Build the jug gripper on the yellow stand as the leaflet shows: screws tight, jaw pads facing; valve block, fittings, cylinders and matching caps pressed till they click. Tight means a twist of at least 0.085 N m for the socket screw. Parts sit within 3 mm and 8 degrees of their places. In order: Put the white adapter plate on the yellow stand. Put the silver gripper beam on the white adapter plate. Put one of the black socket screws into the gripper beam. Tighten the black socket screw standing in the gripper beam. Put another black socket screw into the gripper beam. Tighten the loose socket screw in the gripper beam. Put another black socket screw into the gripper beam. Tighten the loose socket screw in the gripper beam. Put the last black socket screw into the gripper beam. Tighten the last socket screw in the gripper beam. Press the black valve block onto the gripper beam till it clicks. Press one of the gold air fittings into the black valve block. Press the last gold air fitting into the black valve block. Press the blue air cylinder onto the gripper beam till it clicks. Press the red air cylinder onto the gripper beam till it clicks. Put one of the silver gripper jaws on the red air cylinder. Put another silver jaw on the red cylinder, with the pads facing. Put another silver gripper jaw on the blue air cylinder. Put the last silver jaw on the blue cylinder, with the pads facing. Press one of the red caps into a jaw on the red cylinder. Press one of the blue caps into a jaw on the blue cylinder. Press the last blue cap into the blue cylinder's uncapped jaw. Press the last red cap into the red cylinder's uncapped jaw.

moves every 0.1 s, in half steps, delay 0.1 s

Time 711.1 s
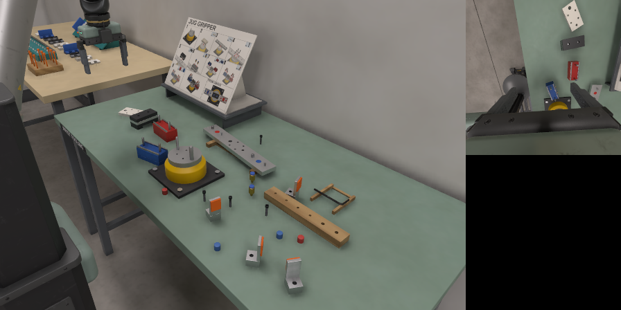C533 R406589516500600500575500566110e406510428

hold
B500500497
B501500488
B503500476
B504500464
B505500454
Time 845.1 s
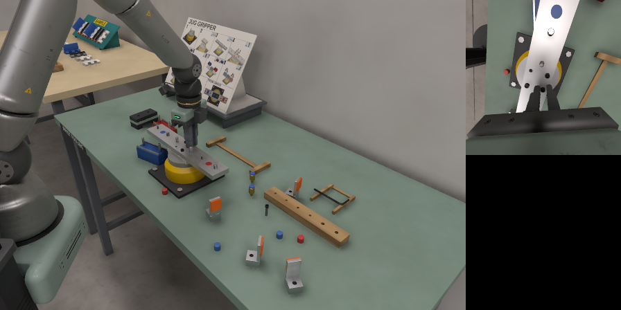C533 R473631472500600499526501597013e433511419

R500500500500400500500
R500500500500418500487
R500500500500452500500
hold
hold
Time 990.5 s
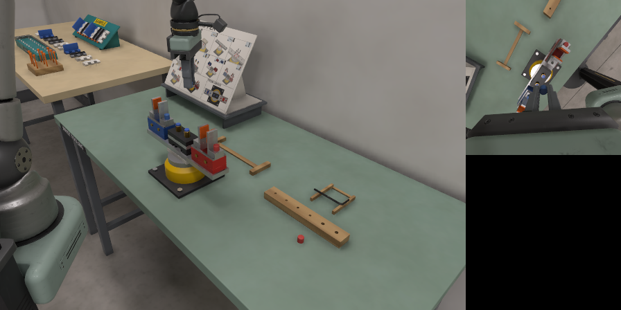C533 R471582471500600499474499404015e396502423

R424498581502546500500
R426508581502544500500
R428518579500544500500
R431538574500542500500
R438560565502536500500
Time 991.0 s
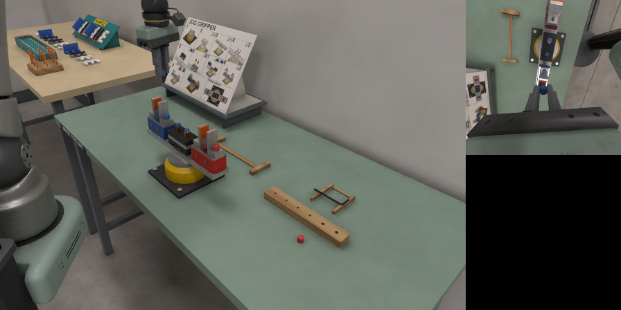C533 R452583491501600499439500421015e389504430

R459584542502524500500
R481600521500512502500
R495590507
R500566502
R500534500502500498500
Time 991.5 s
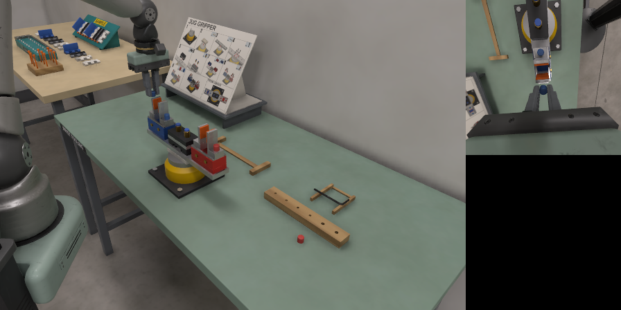C533 R442607501500600499424499435015e384511444

R500510500
hold
hold
R500510500
R500518498
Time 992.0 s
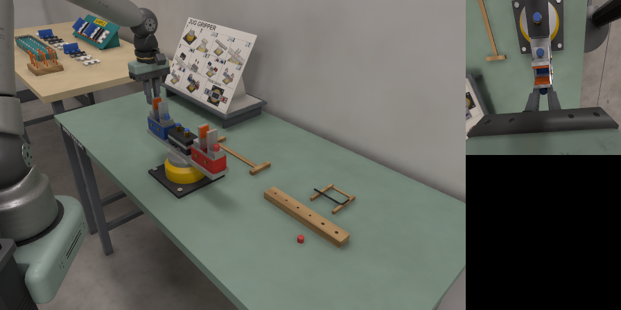C533 R442610501501600500424500435015e384512445

R502520498
R500516500
R500514500
R500512500
R500512500
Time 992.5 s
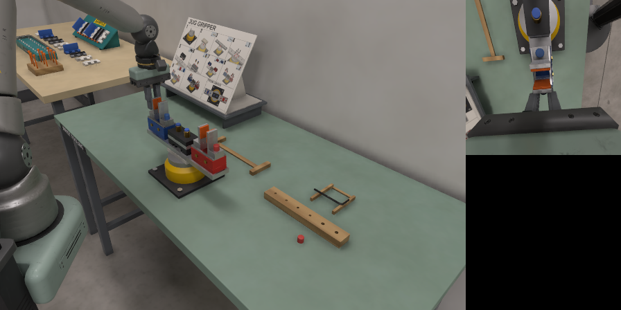C533 R442615501501600500424500435015e385513446

R500510500
R500510500
R500514500
hold
hold
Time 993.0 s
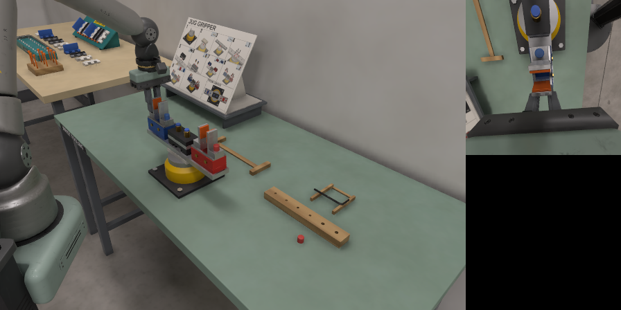C533 R442616501501600500424500435015e385513447

R500506500
R500498500
R500496500
hold
hold
R500496500500500500510
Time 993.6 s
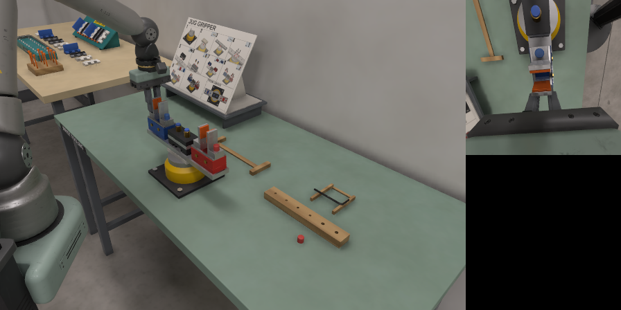C533 R442616501500600500424500435015e385513447

hold
hold
hold
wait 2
R500468500
R500432500
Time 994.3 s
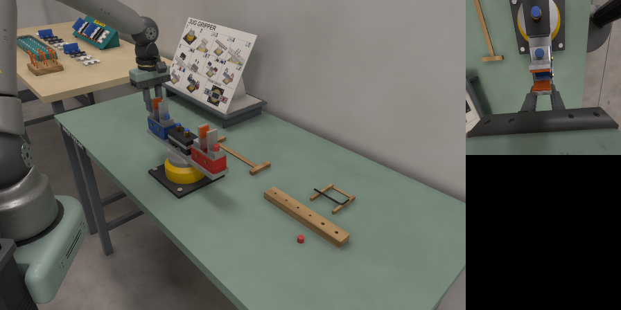C533 R442615501501600500424500435025e385513447

R504416497
R511416492
R532420469e507482465
R553430446498500500507e517482463
R571448432e530482466
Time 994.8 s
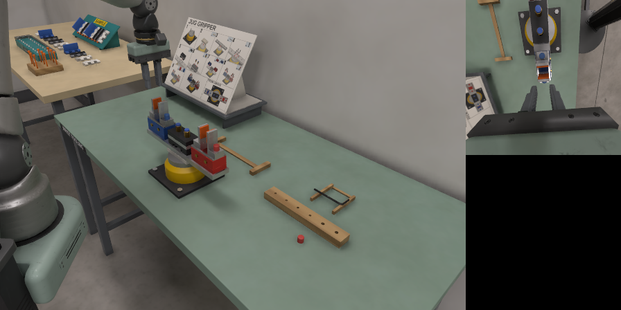C533 R445594498501600500424500435025e385507437

R584462422e534486471
R587478415e533492479
R587492415e535496489
R587504415e538500499
R589514413500500500500e541506506
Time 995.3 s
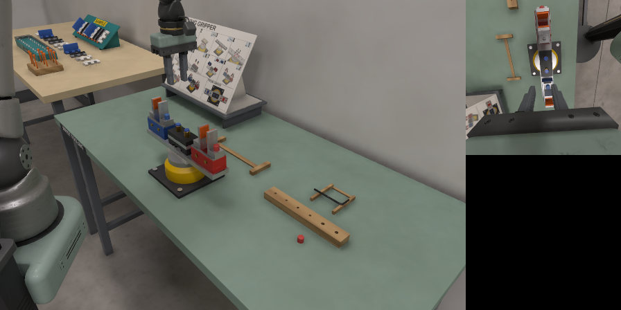C533 R470585475500600499424500434032e396504430

R587522415
R586526418
R586532418
R586538418
R584542420500500500500
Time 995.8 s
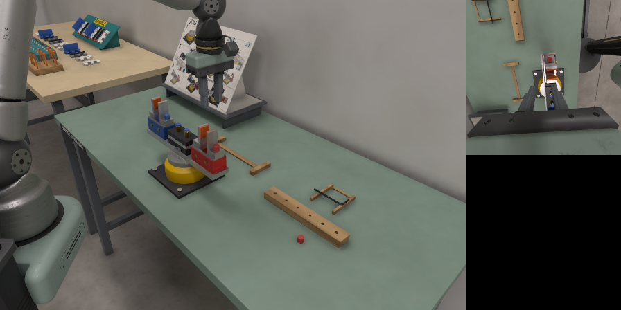C533 R494592451500600500424500434032e411509434

R580546422
R580552422
R578556423
R576560425
R575564427
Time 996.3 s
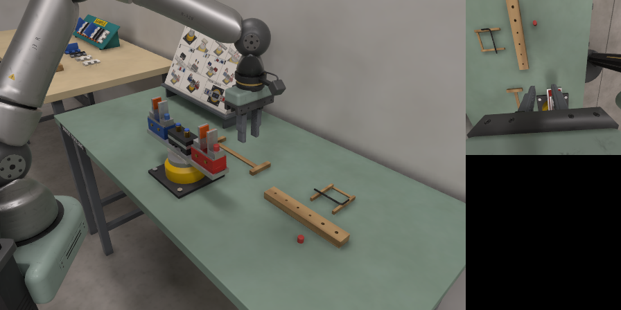C533 R517607430499600500424499434032e434519436

R573570429
R569574432
R566580436
R561588441
R554596450
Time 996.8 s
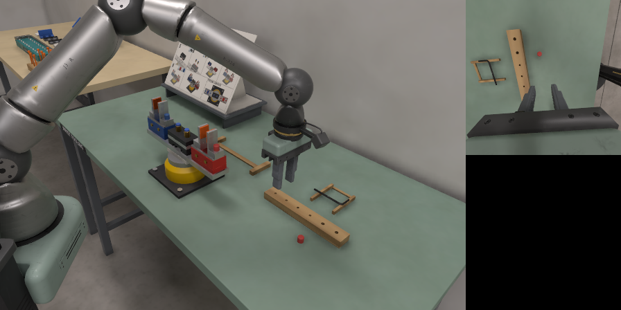C533 R536627411499600499425499434032e457536430

R543598460e560572484
R527586474
R513564490
R504534499
hold
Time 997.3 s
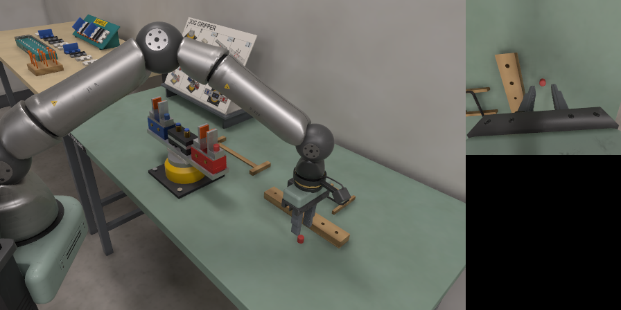C533 R544649403499600500424499434032e468549427

R500498500
hold
hold
hold
R500518502500498500500
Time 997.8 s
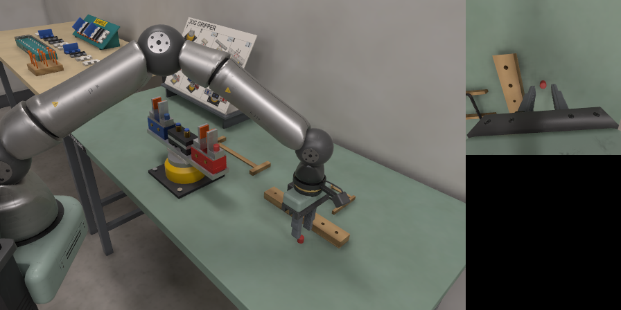C533 R544650403500600500424500434032e468549427

R502534502
R502532500
R500522500
R498512500
hold
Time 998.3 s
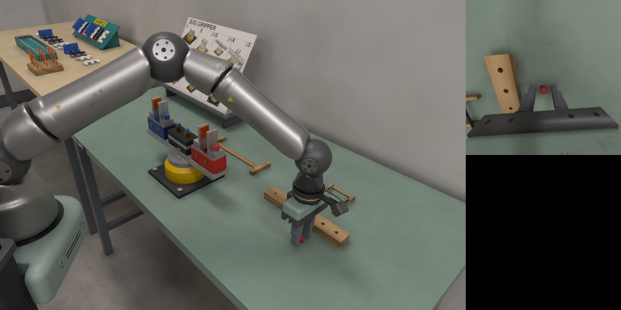C533 R544656403500600499425499434032e469553427

hold
R500498500500500500468
hold
hold
hold
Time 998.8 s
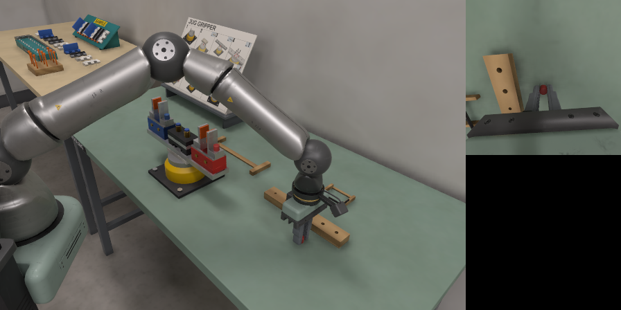C533 R544656403500600500425500434015e469553427

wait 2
R500468500
R500430502
R491400509
R480390519
R464388529
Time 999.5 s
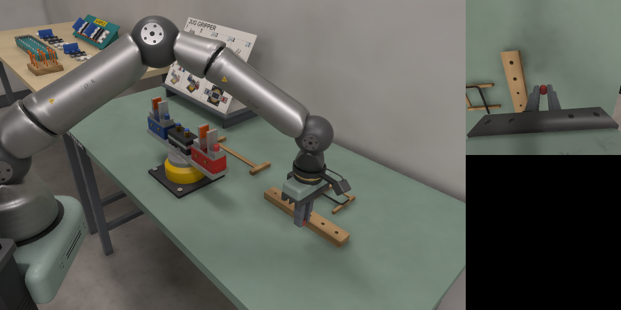C533 R542636405500600500425500434015e462541428

R451396539
R442404548e425434526
R435412555
R428418560
R424424563
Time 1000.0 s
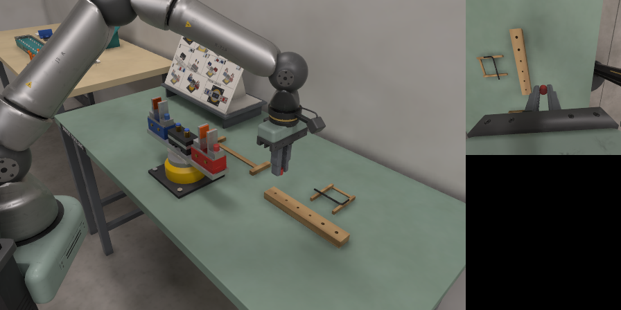C533 R526610419500600500425500434015e441522433

R420432567
R419438572
R415444572
R413450573
R410460577
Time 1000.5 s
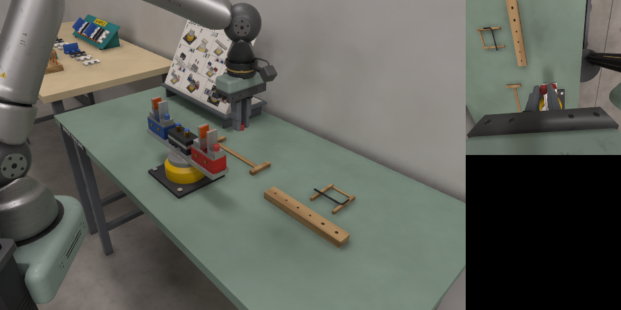C533 R503593438500600500425500434015e416509432

R410472577
R413494575500502500500
R422520565
R449556543
R477582521e499516538
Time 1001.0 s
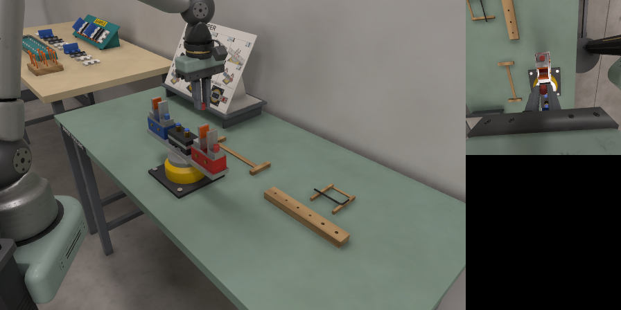C533 R482596455501600499425500434015e402504428

R493582509
R496564503
R500534498
R500512500
hold
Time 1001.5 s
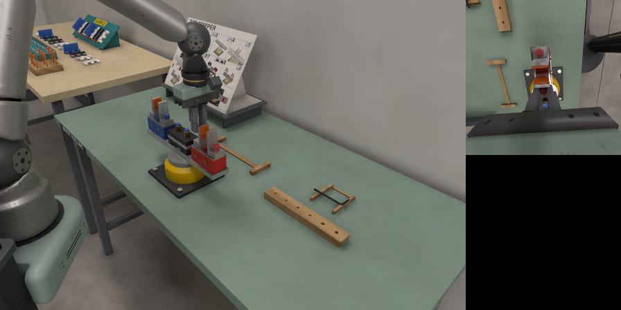C533 R481610456500600500424500435015e404507435

hold
R502508500
R502518500
R502518500
R500514500
R500514500
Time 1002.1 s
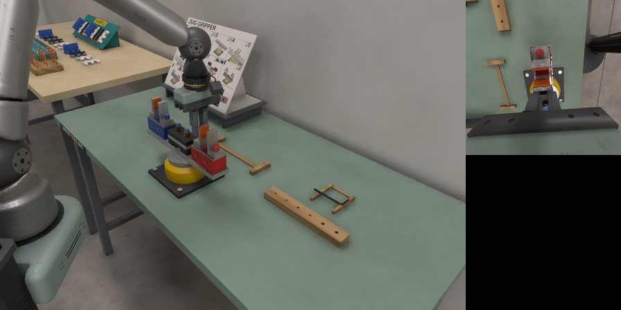C533 R481613456500600500424500434015e405509437

R500514500
R500512500
R500510500
R500510500
R500514500
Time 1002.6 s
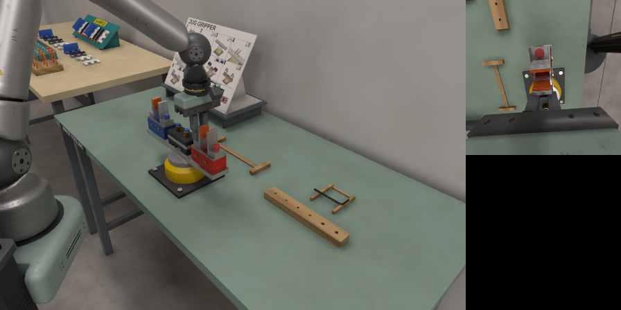C533 R481616456500600500424500434015e406509439

hold
hold
R500504498
R500498498
R500496498
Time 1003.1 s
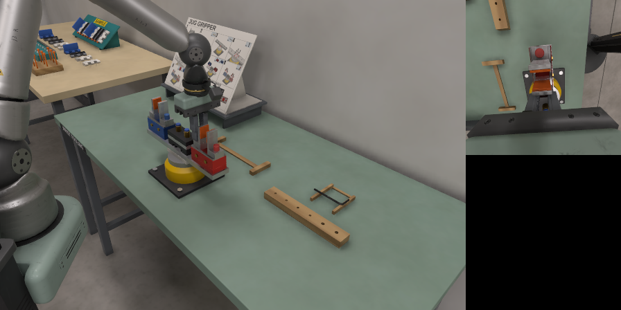C533 R481616457500600500424500434015e406509438

hold
hold
R500496498500500500510
hold
hold
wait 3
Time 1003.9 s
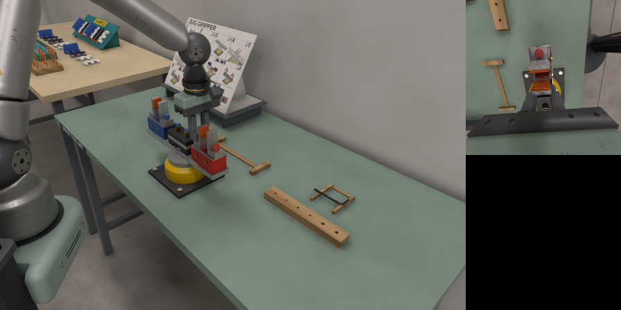C533 R481615456500600500424500434025e406509438

R500468500
R500434500
R489418493
R480418487
R466420476
